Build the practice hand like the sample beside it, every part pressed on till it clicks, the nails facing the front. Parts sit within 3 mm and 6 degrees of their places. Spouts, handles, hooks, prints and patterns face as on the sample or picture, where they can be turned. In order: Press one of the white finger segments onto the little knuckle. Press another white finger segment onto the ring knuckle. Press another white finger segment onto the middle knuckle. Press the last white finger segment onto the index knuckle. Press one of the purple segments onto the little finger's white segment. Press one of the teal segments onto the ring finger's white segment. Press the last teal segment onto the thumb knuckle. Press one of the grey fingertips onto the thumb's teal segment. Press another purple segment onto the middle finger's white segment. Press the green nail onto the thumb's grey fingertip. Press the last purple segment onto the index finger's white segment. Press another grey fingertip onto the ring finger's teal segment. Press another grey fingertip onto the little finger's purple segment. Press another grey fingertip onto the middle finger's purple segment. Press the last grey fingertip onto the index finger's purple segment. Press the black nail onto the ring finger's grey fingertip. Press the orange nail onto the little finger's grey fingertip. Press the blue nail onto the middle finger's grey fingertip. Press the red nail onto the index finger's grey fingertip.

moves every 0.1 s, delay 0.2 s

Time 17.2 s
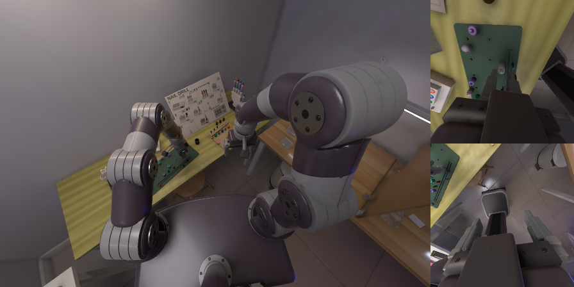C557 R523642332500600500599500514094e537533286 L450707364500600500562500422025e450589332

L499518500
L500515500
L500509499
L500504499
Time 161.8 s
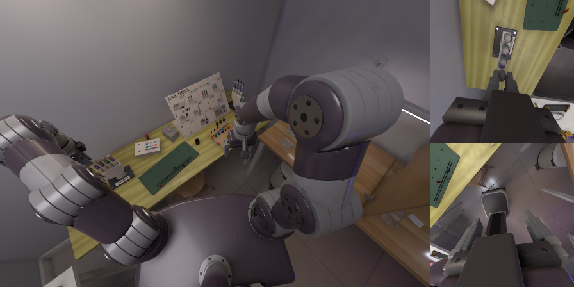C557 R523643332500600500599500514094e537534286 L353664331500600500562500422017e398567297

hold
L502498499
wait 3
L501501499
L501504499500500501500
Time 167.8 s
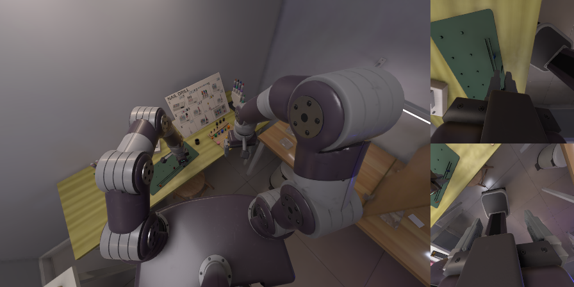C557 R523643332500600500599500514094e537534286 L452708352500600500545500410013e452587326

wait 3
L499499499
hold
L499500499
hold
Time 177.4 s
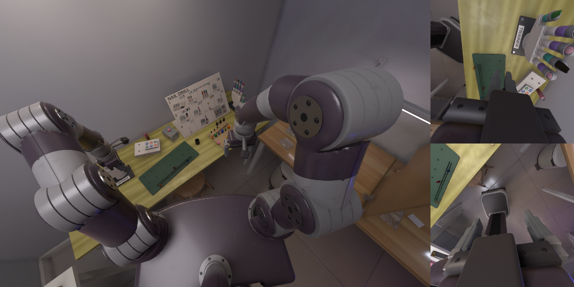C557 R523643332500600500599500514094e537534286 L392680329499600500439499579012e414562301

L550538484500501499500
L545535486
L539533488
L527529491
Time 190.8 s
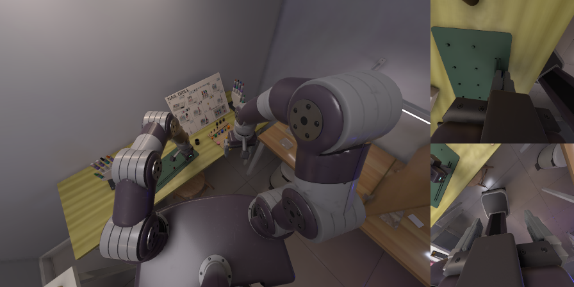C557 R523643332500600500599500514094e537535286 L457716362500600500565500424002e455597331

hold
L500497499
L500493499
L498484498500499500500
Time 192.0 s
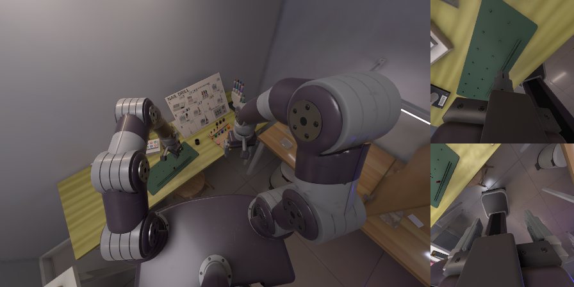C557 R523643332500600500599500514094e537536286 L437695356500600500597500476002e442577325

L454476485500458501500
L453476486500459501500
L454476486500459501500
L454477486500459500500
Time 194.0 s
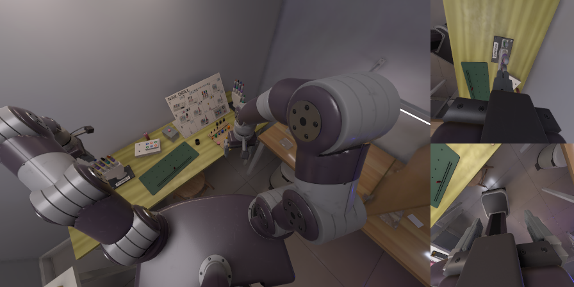C557 R523643332500600500599500514094e538536286 L357660333498600503438497578002e401561296

hold
hold
L501499499
hold
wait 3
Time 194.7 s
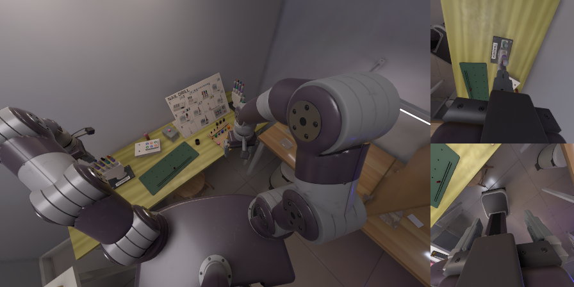C557 R523643332500600500599500514094e538536286 L357661333497600503438496578001e401561296

hold
L502498499
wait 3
L502502499
L502505499
L502506499
L502505499
L501504500500500500500
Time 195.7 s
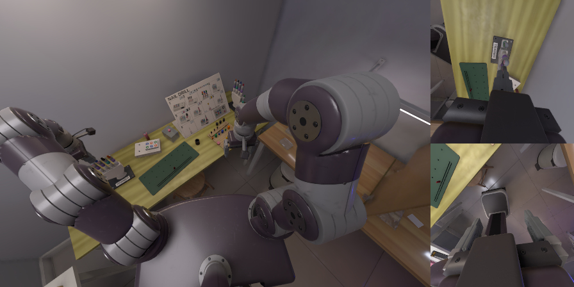C557 R523643332500600500599500514094e538536286 L357662333497600503438496578001e401562297

L500504501
L500504501
L501504500
L501506499
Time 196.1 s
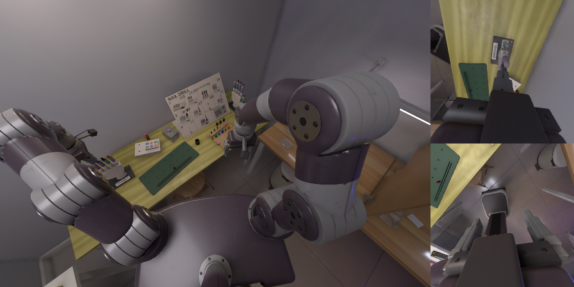C557 R523643333500600500599500514094e537536286 L357665334498600503438496578001e400564298

L502509498
hold
hold
L501507499
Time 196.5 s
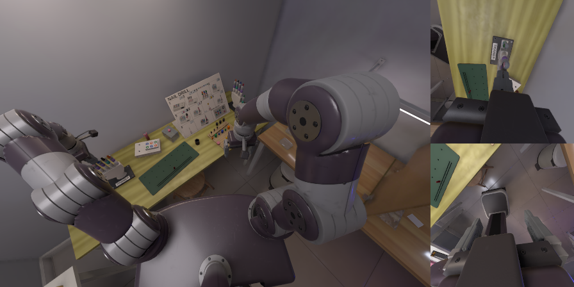C557 R523643333500600500599500514094e537536286 L357666334497600504438495578001e399564298

hold
hold
L501507499
L501509499
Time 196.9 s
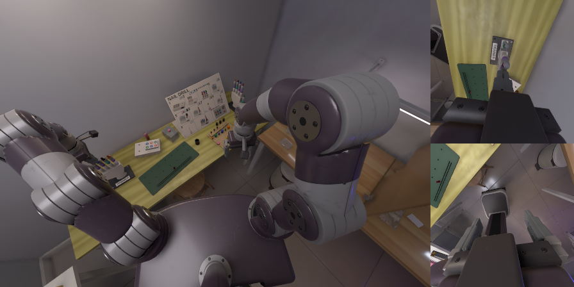C557 R523643333500600500599500514094e537536286 L357666334497600504438495578001e399564298

hold
hold
L502504499
L502502499
L501500499
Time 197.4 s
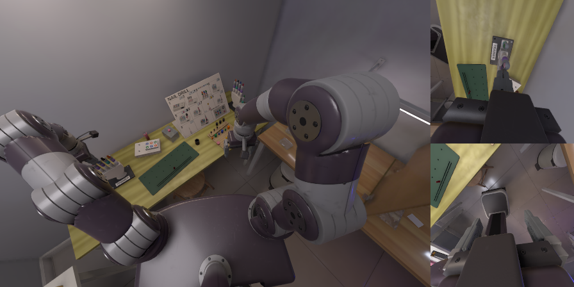C557 R523643333500600500599500514094e537536286 L357667334497600504438495578001e399565298

L502499499499500500511
L502498498500500500500
hold
L501498499
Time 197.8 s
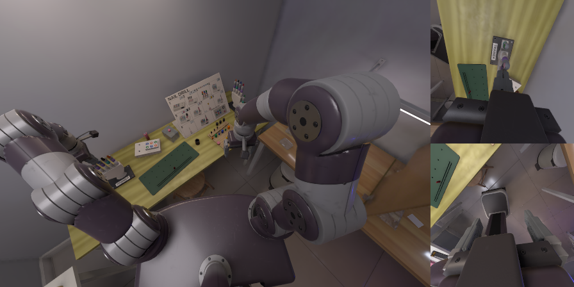C557 R523643332500600500599500514094e538536286 L357666333497600503438496578012e400564298

hold
L501498499
L501497499
L501495499499500500500
L501493499499500499500
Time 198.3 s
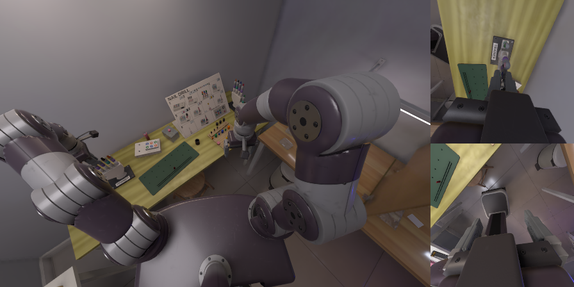C557 R523643332500600500599500514094e538536286 L357666333498600503438496578012e400564298

L503487499499500499500
L506482499
L512484500499499499500
L518492502499498499500
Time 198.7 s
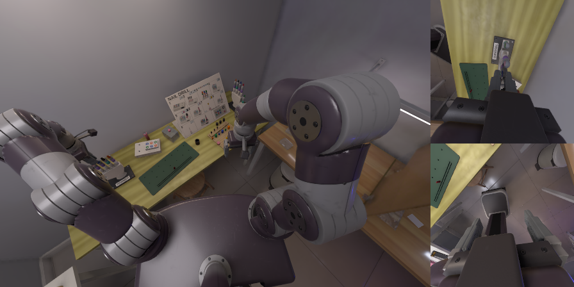C557 R523643332500600500599500514094e538536286 L358661333498600502438498578012e402561297

L527504504499497499500
L536515505499497499500
L544522507499496499500
L551528508500495500500
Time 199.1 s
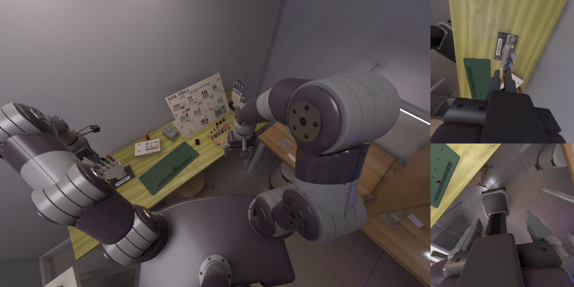C557 R523643333500600500599500514094e538536286 L367662335500600500435499576012e406559299

L554530508500494500500
L554530508500494500500
L554531508501495500500
L554531509501495499500
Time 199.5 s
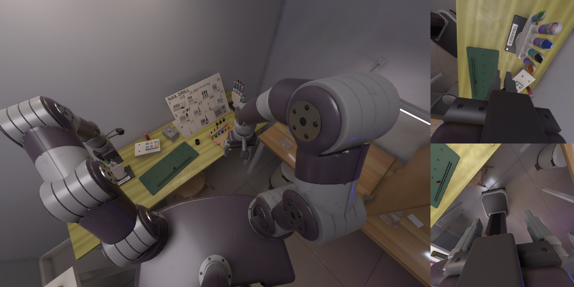C557 R523643332500600500599500514094e537536286 L391676339499600499429500570012e414562306

L555531508501494499500
L554530508501494500500
L553530508501495500500
L551530509500495499500
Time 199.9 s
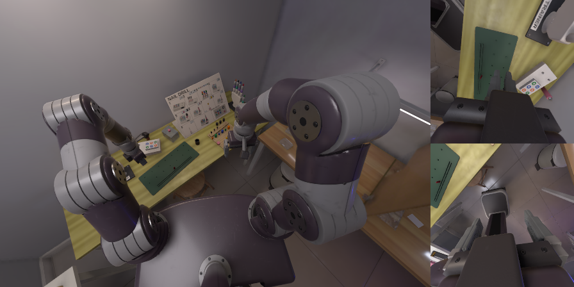C557 R523643332500600500599500514094e537536286 L414690343499600500423500564012e425569316

L545528508500495499500
L537526506501496499500
L524523504
L514521502501499500500
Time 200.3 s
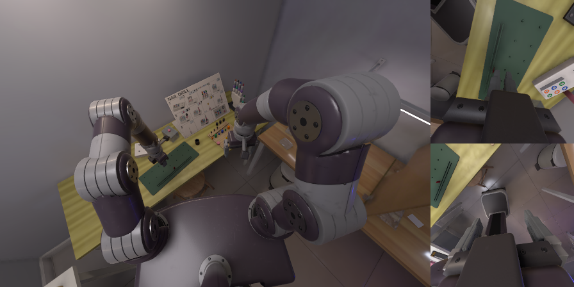C557 R523643332500600500599500514094e537536286 L431701346499600499419500559012e437579324

L506515501
L502508499
L500503499
hold
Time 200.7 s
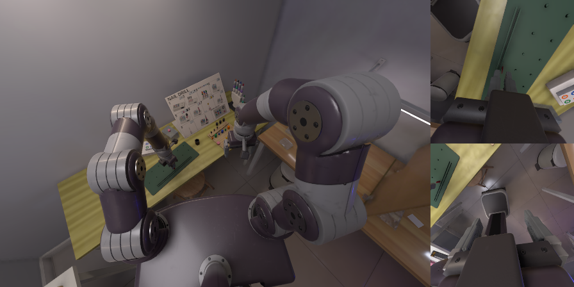C557 R523643332500600500599500514094e537535285 L437709347499600500418500558012e440585326

hold
hold
hold
hold
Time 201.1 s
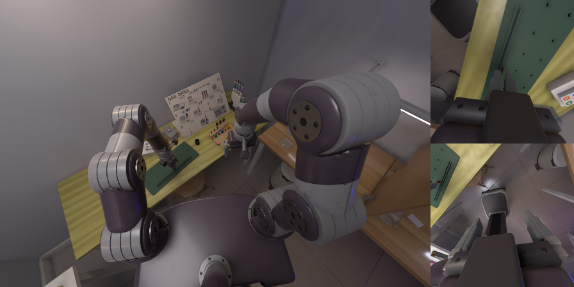C557 R523643332500600500599500514094e537536286 L436709347500600500418500558012e440585326

hold
L499499499
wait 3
L500503500
L499507500500499499500
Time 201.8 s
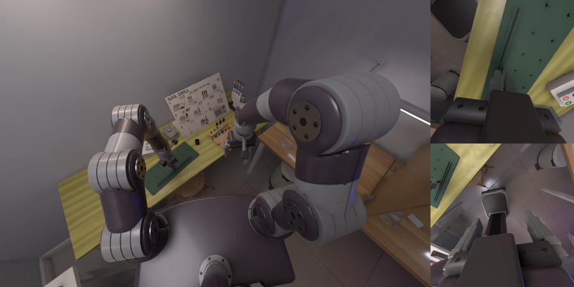C557 R523643332500600500599500514094e537536286 L436709347500600500418500558012e439585326

L499512500
L500516499500499500500
L500514499
L500508499
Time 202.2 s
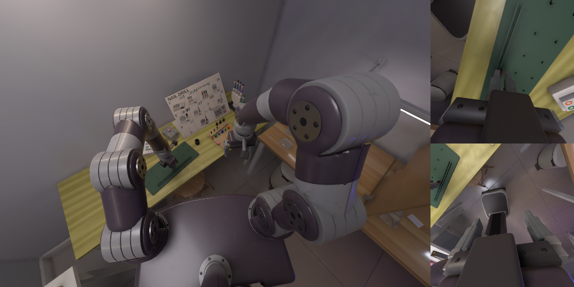C557 R523643332500600500599500514094e537535286 L436715347500600500418500557012e439590328

L500503499
L500500499500500500488
hold
hold
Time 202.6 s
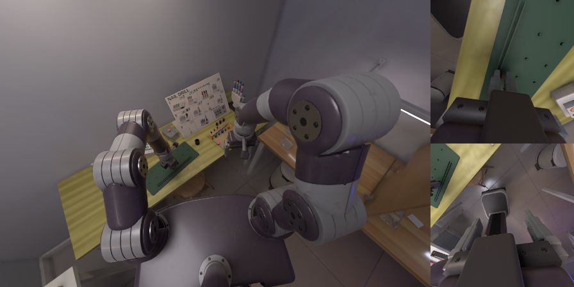C557 R523643332500600500599500514094e537535286 L436717347500600500418500557012e439593328

hold
hold
hold
hold
L500496500
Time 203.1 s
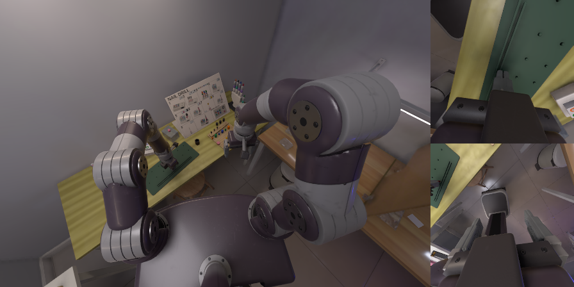C557 R523643332500600500599500514094e537536286 L436717347500600500418500557002e439593328

L500492500
L499483499
L495474497500501500500
L485467496500502500500
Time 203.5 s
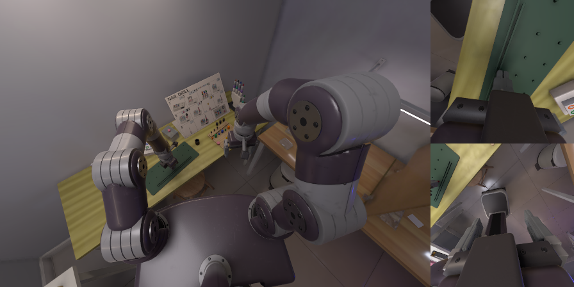C557 R523643332500600500599500514094e537536285 L436713347500600500418500557002e439589327

L474466493500503500500
L461465491500504500500
L452466489500505500500
L446466487500505500500
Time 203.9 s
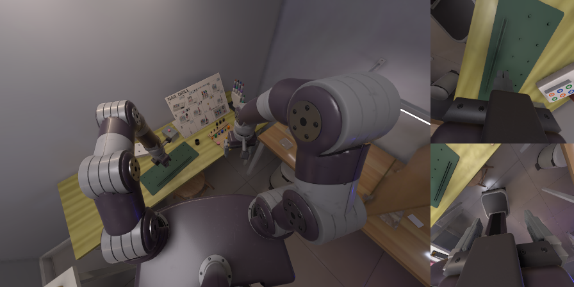C557 R523643332500600500599500514094e537536286 L425699345500600501420500560002e431576321

L444466487500505501500
L443466487500506501500
L444466487499506501500
L444465487500505501500
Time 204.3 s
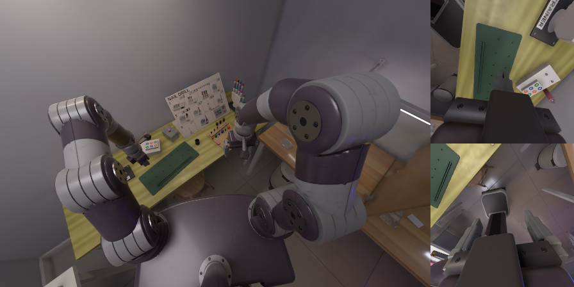C557 R523643332500600500599500514094e537536286 L402684340501600501425499567002e418566311

L443465487500506502500
L444465487500506502500
L445466488500506501500
L447468488500505501500
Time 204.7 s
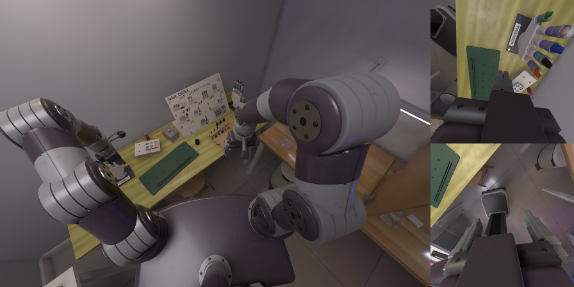C557 R523643332500600500599500514094e538536286 L378670335499600502431498573002e409560300

L452471489500504502500
L461478491500504502500
L472488493500503501500
L482500495500502501500
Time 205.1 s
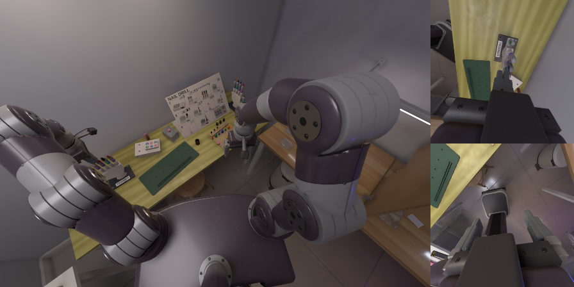C557 R523643333500600500599500514094e538536286 L356658330499600503437497577002e402559295

L490508497
L497509498
L500507499
hold
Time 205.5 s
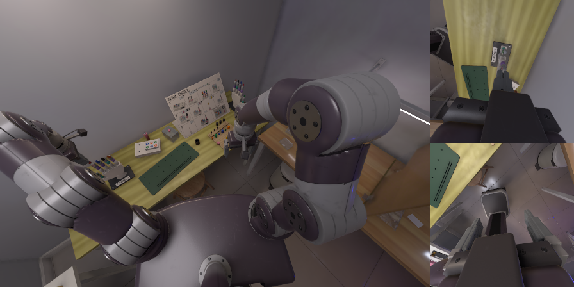C557 R523643332500600500599500514094e538536286 L352660329498600503438497578002e399563294

hold
hold
L502499499
hold
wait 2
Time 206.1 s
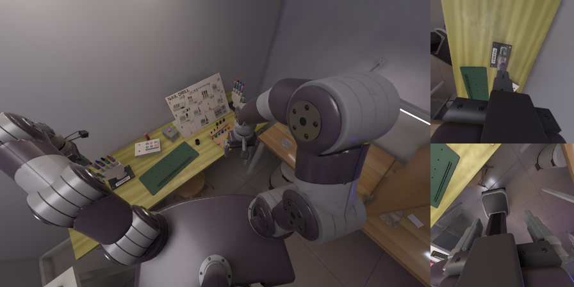C557 R523643332500600500599500514094e538536286 L352661329498600503438496578002e398563295

hold
hold
L502498499
hold
L502498499
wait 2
L502502499
L502505500
L502506500
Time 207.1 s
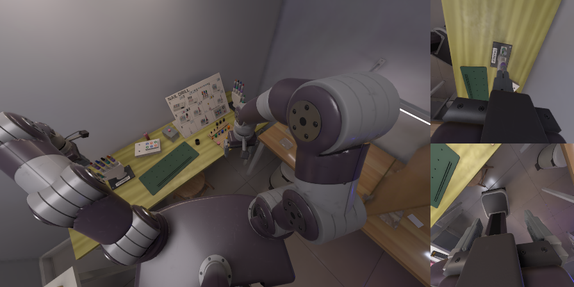C557 R523643332500600500599500514094e538536286 L352662329498600503438496578002e398563295

L501505500
L500504500
L500503500
L500505500
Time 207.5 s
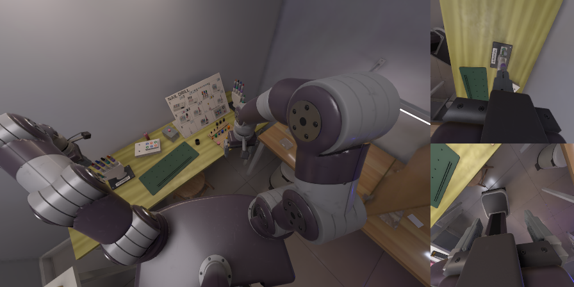C557 R523643333500600500599500514094e538536286 L352664330498600503438497578002e398565296

L501507501
L501506500
L502509499
hold
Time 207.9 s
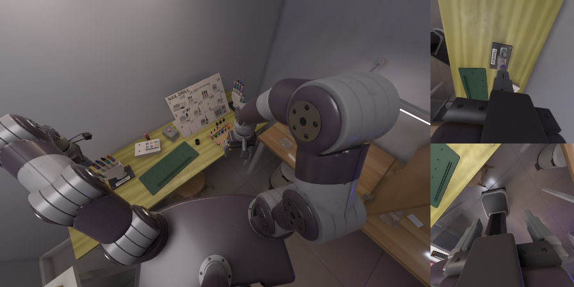C557 R523643333500600500599500514094e537536286 L352666330497600503438496578002e397566296

hold
hold
L502505500
L502501500
L502494499
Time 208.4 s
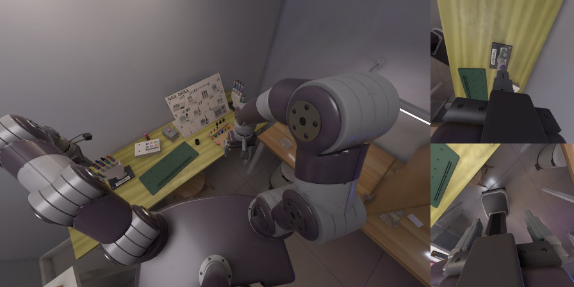C557 R523643333500600500599500514094e537536287 L351666330497600503438496578002e396566296

L502487499
L502483499
L503484498
hold
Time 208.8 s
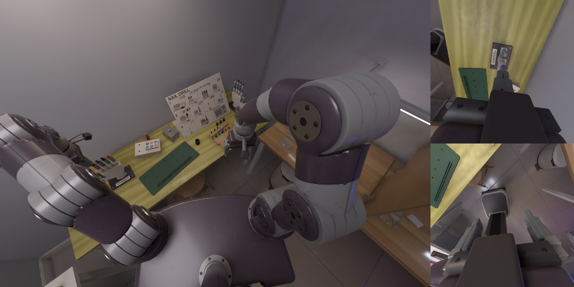C557 R523643332500600500599500514094e539535285 L353664329498600502438497578002e399563294

hold
hold
L500499500
hold
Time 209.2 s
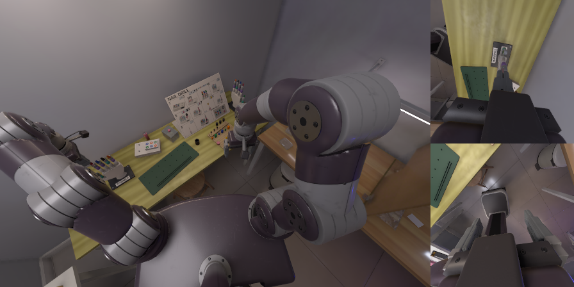C557 R523643333500600500599500514094e537536286 L352661329498600503438496578002e398563295

hold
hold
hold
L501502499
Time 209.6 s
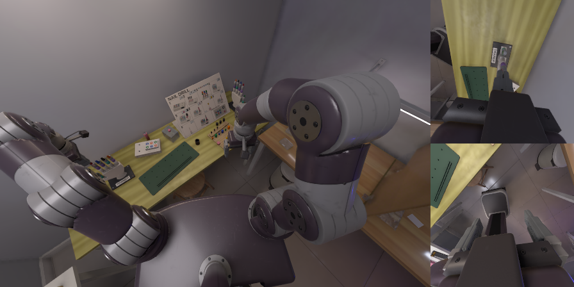C557 R523643332500600500599500514094e538536286 L352661329498600503438496578002e398563295

L501505500501501500500
L501506500
L501505499
L501504500
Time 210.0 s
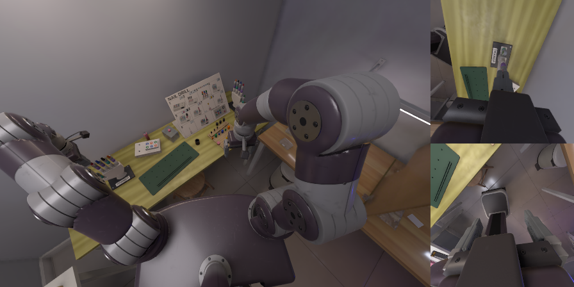C557 R523643332500600500599500514094e538536286 L352663330498600503438496579002e398564295

L500504501
L501504501
L501506500
L502509500
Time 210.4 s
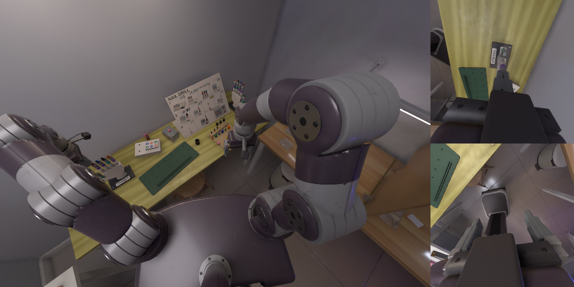C557 R523643333500600500599500514094e538536286 L352665330498600503438496579002e397565296

L502511499
hold
L502509500
hold
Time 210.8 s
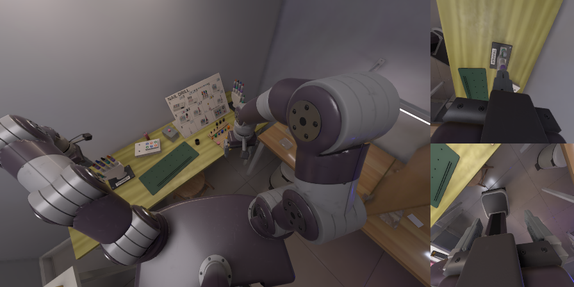C557 R523643333500600500599500514094e537536287 L351666330497600504438495579002e396566296

hold
L501504499
L500500498
L500499499
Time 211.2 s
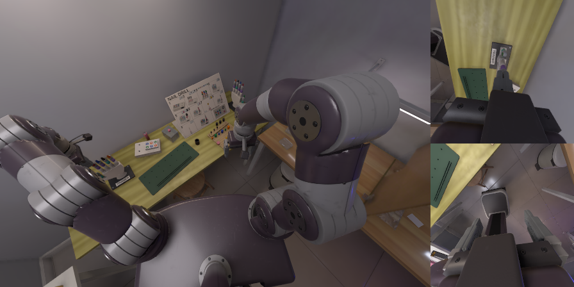C557 R523643333500600500599500514094e537536287 L352666330497600504438495579002e396566296

L500500499
L501504499
L501507499
L501508499
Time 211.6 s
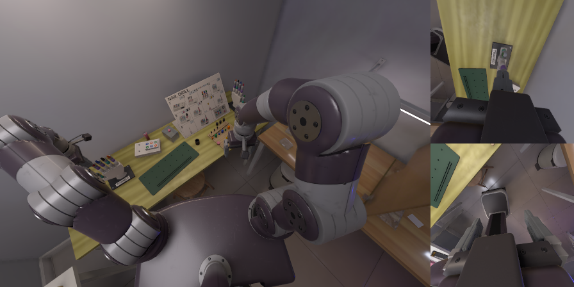C557 R523643333500600500599500514094e537536286 L351666330498600504438495579002e396566296

hold
hold
L500509499
L500510499
L500511499
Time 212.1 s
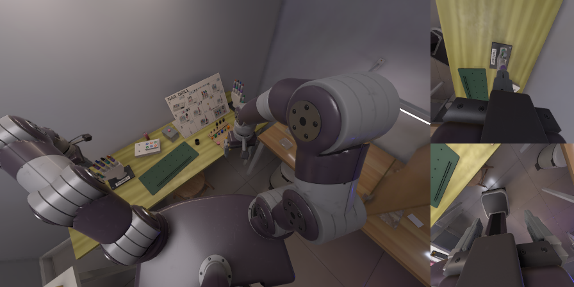C557 R523643333500600500599500514094e537536286 L351666330497600504439495579002e396566296

hold
hold
hold
hold
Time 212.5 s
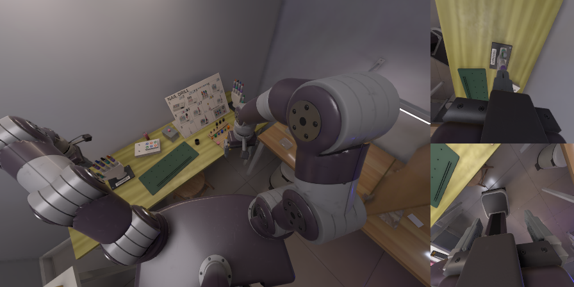C557 R523643333500600500599500514094e537536287 L351667330497600504439495579002e395566296

hold
L501506500
L501503500
L500500499
L501498499499500500511
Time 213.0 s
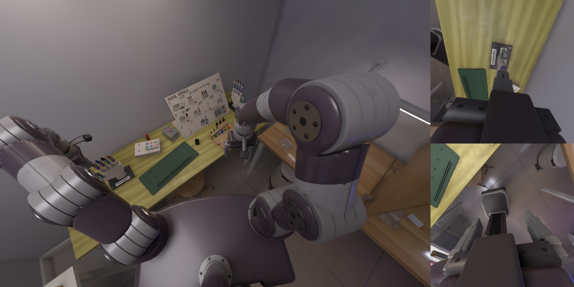C557 R523643333500600500599500514094e537536286 L351667330498600504438495579002e396566296

hold
L501497499
hold
L501497499
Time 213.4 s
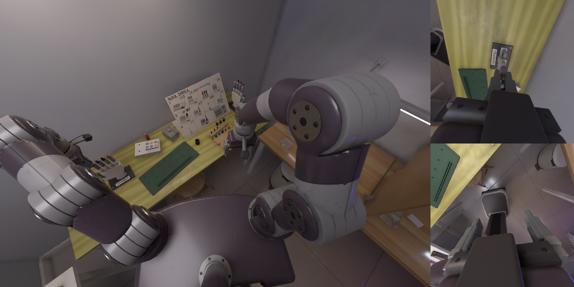C557 R523643332500600500599500514094e538536286 L352667329498600503438496579013e397566295

L501496499
L501493499
L502486498499500499500
L505480497
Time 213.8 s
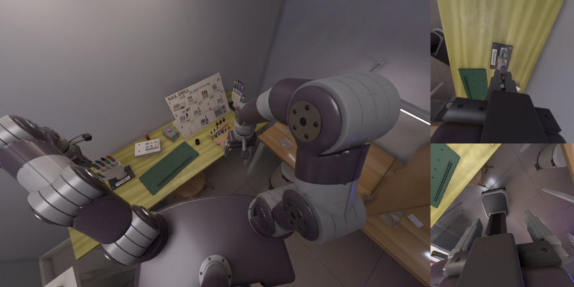C557 R523643332500600500599500514094e538536286 L352666329498600503438496579013e397565295

L510478493499500499500
L517480487499500499538
L526485480499500499500
L534490474499500499500
